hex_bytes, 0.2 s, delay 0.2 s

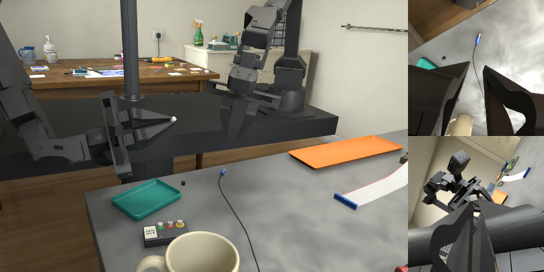R -57 186 524, 94 -16 29, 31 74 -60, 7. L 70 239 609, -17 98 -14, 96 14 -24, 19. Camera 337, 2 37 93, 100 -4 0

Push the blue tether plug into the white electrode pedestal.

7CE80B80B7E789F988FFF8247F1887797890827B79
